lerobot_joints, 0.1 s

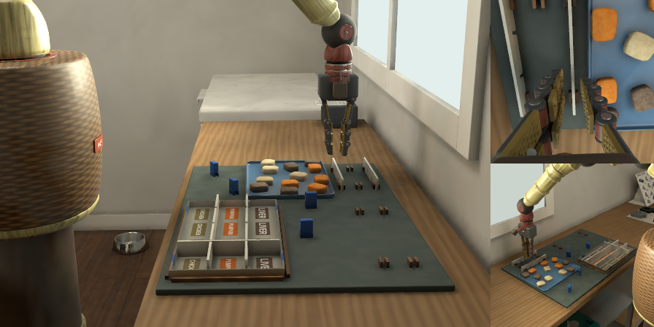R joints -18 57 26 54 0 43 106, 730 229 89, 0 -1 -100, -100 -4 0, 20. Torso joints 423. Camera 583 -1283 487, -5 96 -28, 100 5 -2
{"j1.pos": -18.2, "j2.pos": 57.0, "j3.pos": 25.6, "j4.pos": 53.9, "j5.pos": -0.5, "j6.pos": 43.1, "j7.pos": 106.2, "grip.pos": 15, "t1.pos": 423.0}

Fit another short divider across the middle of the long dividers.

{"j1.pos": -16.4, "j2.pos": 58.2, "j3.pos": 26.3, "j4.pos": 53.8, "j5.pos": -0.4, "j6.pos": 41.5, "j7.pos": 104.4, "grip.pos": 15, "t1.pos": 423.0}
